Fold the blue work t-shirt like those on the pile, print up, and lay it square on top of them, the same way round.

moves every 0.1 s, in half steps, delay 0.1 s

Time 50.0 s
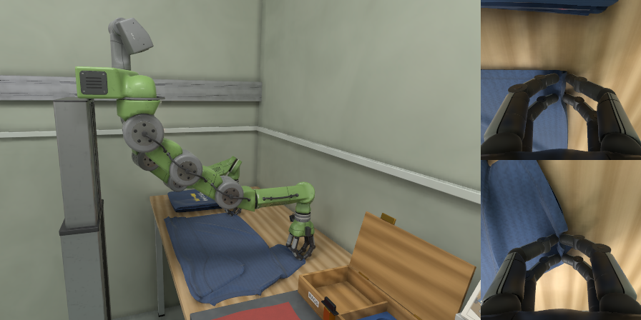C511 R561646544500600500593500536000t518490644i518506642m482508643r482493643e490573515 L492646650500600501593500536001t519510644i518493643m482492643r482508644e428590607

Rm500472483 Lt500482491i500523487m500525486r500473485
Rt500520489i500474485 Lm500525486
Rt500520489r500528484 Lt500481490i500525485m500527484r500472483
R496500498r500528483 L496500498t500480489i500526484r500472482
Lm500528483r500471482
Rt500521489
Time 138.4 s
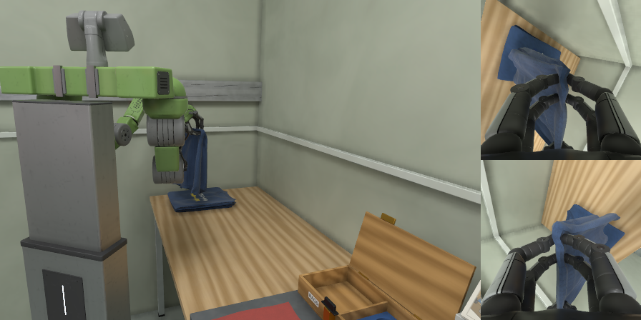C511 R448541651542579545446561442001t518489645i518506643m482509644r482490645e433537561 L415541682543579545553438558003t519511645i518492643m482492644r482511645e369538595

hold
hold
hold
R503498498 L500500497
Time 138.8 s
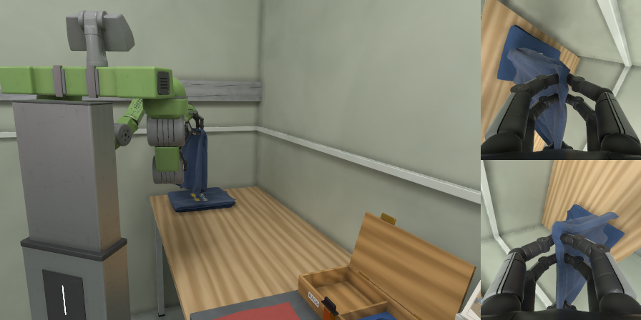C511 R448541651542579545446561442001t518489645i518506643m482509644r482490645e433537561 L416541682543578545553438557003t519511645i518492643m482492644r482511645e369538595

L502498496
hold
hold
hold
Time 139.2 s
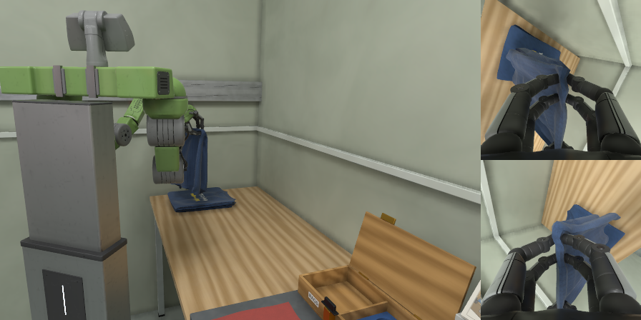C511 R449541651542579545446561442001t518489645i518506643m482509644r482490645e433537561 L416541682543578545553438558003t519511645i518492643m482492644r482511645e370538595

hold
B501501499
B505506494
L500498497500502500500 B513513484
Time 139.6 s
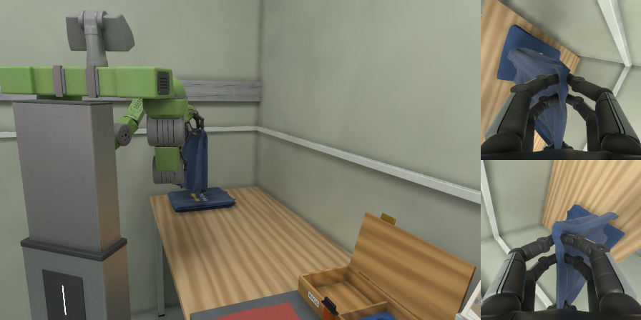C511 R449541651542579545446561442001t518489645i518506643m482509644r482490645e433537561 L416541682543578545553438557003t519511645i518492643m482492644r482511645e370538595

B522522473
B530530464
L493506510498500501500 B537537457
L492502506 B543542450
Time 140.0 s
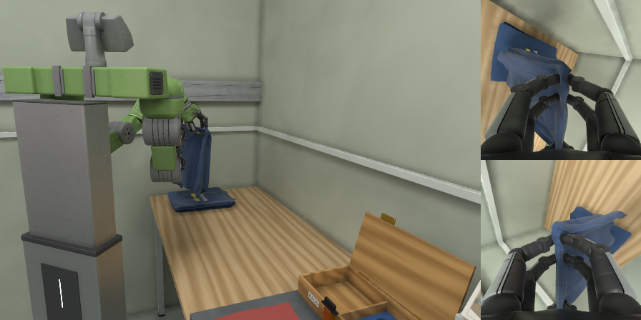C511 R454541655545579542442561446001t518489645i518506643m482509644r482490645e432537568 L424541689546578542558438553003t519511645i518492643m482492644r482511645e371538606

B547546445
B549548442
B549548441
B548546443
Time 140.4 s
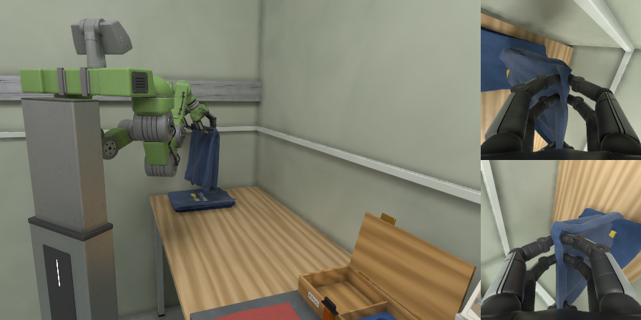C511 R464541669551579534435561455001t518489645i518506643m482509644r482490645e430537584 L439542706551579534565439544003t519511645i518492643m482492644r482511645e375538631

B545543447
B541540452
B534534459
B527528467
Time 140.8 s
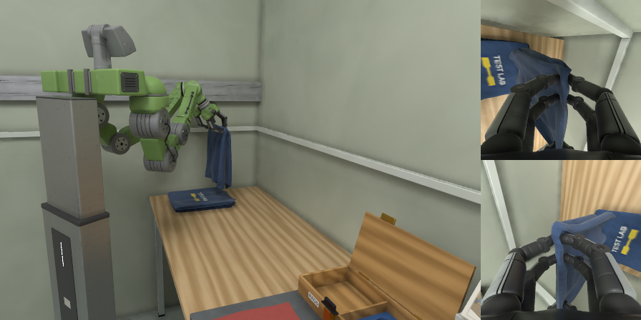C511 R478541679555579526429561466001t518489645i518506643m482509644r482491645e431537600 L459542720556579526571439534003t519511645i518492643m482492644r482511645e384538655

B519519477
B511511487
hold
hold
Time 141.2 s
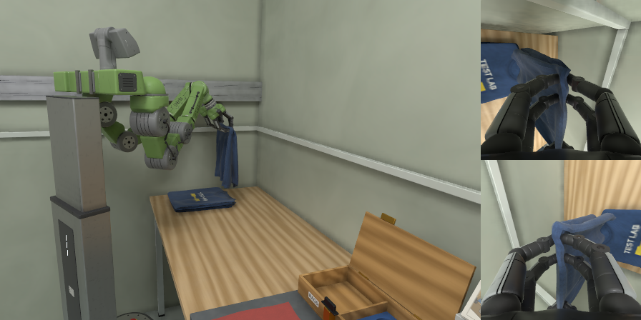C511 R485541683557579522426561471001t518489645i518506643m482509644r482491644e432537607 L469542725558579522574439528003t519511645i518492643m482492644r482511645e389538666

hold
hold
hold
hold
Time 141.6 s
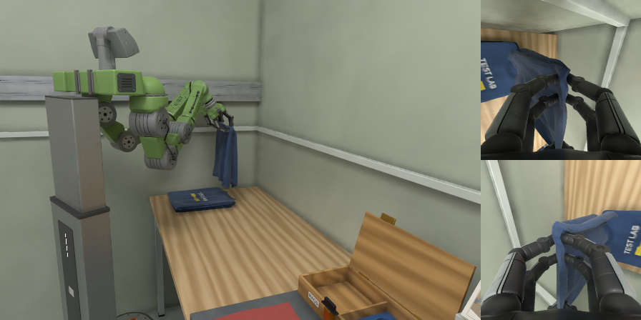C511 R485541681557579522426561471001t518489645i518506643m482509644r482491644e432537608 L469541724557579522574438528003t519511645i518492643m482492644r482511645e389538666

hold
hold
hold
hold
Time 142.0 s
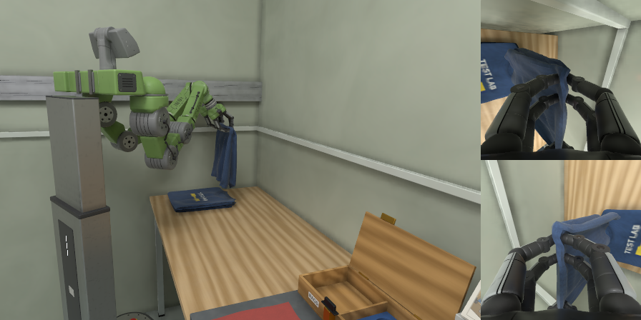C511 R485541683557579522426561471001t518489645i518507644m482509644r482491644e432537608 L469542725557579522574439528003t519511645i518492643m482492644r482511645e389538666

hold
hold
hold
hold
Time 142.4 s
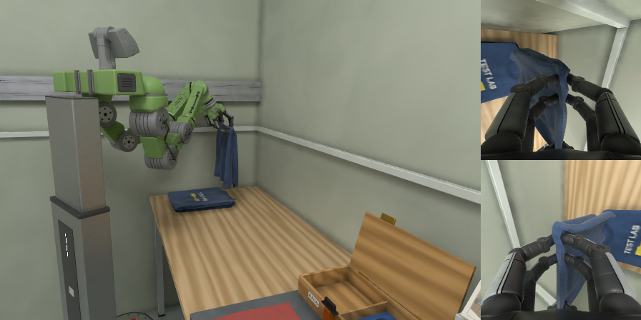C511 R485541682557579522426561471001t518489645i518507644m482509644r482491644e432537608 L469541724557579522574439528003t519511645i518492643m482492644r482511645e389538666

hold
hold
hold
hold
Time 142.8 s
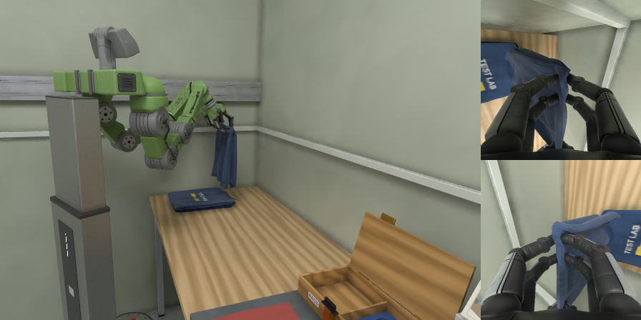C511 R485541682557579522426561471001t518489645i518507644m482509644r482491644e432537608 L469541725557579522574439528003t519511645i518492643m482492644r482511645e389538666

hold
hold
hold
hold
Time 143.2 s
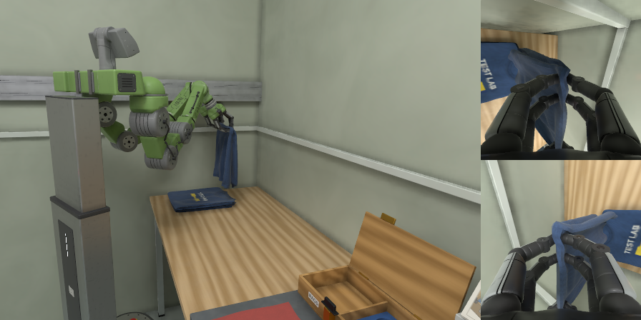C511 R485541682557579522426561471001t518489645i518507644m482509644r482491644e432537608 L469541725557579522574439528003t519511645i518492643m482492644r482511645e389538666

hold
hold
hold
hold
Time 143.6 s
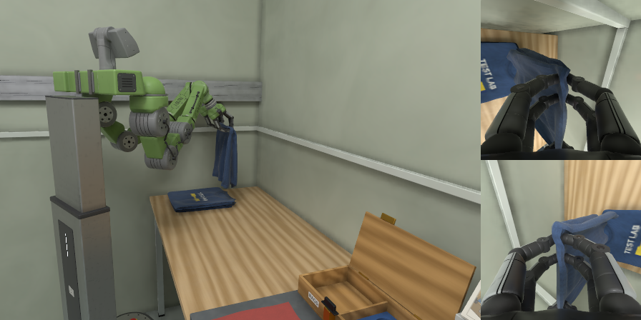C511 R485541682557579522426561471001t518489645i518507644m482509644r482491644e432537608 L469541725557579522574439528003t519511645i518492643m482492644r482511645e389538666

R524500510502500499500 L524498510502500499500
R551502522502500496500 L548500522502500496500
R564504527504500495500 L560502528502500496500
R559506526504500495500 L557508528502498496500
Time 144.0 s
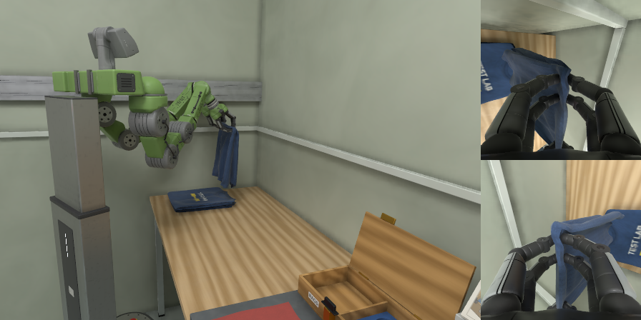C511 R490541684558578522427562471002t518489645i518507644m482509644r482491644e435537610 L473541727558578522573438528003t519511645i518492643m482492644r482511645e392536668

R551506522 L548506522504498495500
R542506517502500496500 L540506518
R535508514 L532508514502500496500
R529510513503498498500 L529510513502500496500
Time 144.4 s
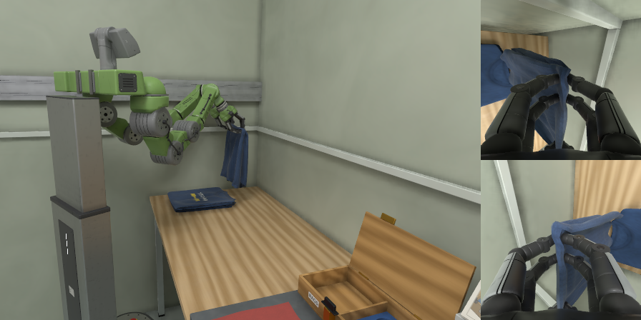C511 R501544690560577523428564472001t518489645i518507644m482509644r482491644e440536614 L484544733559577523572436528003t519511645i518492643m482492644r482511645e397531670

R527512513503498498500 L525514511
R523514511 L523514511
R518516507 L516516508
R512516503 L511516505
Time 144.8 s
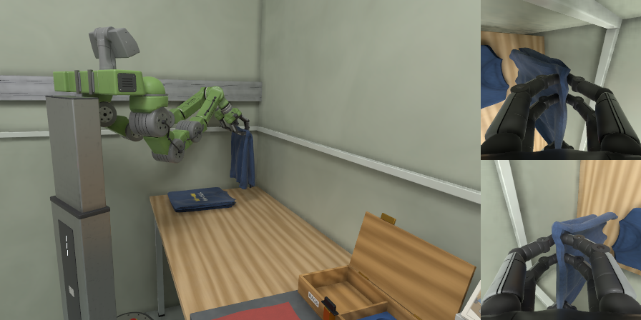C511 R507547694560576524429565472001t518489645i518507644m482509644r482491644e443537616 L490547736560576524571435528003t519511645i518492643m482492644r482511645e400529672

R508518501502500499500 L506516501
R503516498 L502516499
R496522495 L495522496
R491526494 L488528494
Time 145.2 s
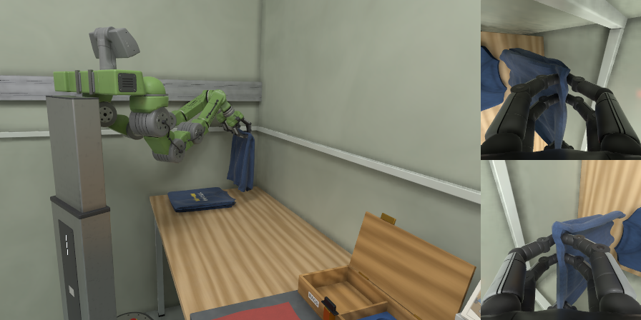C511 R509551695561576524429565472001t518489645i518507644m482509644r482491644e444539616 L492550737561576524571435528003t519511645i518492643m482492644r482511645e401531673

R484528492500500500500 L482528493
R479528491500500503500 L479528491500500503500
R475524489498500504500 L475524489
R475520489498500504500 L473518487498500504500
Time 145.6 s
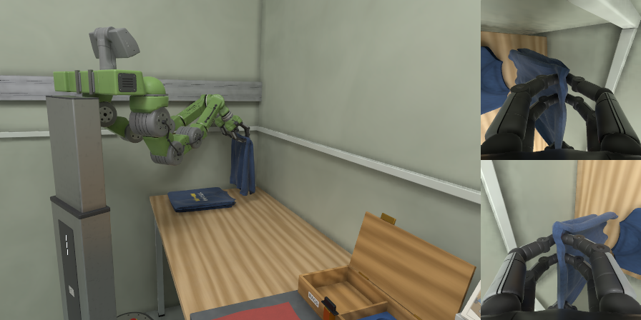C511 R506557694560576524429565472001t518489645i518507644m482509644r482491644e442544614 L490557736560576524571435528003t519511645i518492643m482492644r482511645e400538672

R472516486498500504500 L472518486498500504500
R469514485499502506500 L472514486499500506500
R468514484499502506500 L468516484499500506500
R467514485499500506500 L467514485496500505500
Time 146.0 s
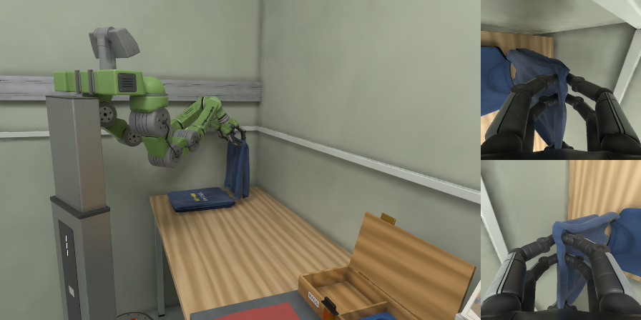C511 R501561692558578523427562471002t518489645i518507644m482509644r482491644e440547613 L484561734558578523573437529003t519511645i518492643m482492644r482511645e397544670

R464518484498500504500 L463518483496500505500
R463518483498500504500 L461518484499500506500
R459522481498500504500 L457520482499500506500
R456522480498500504500i500471482 L455520483498502504500
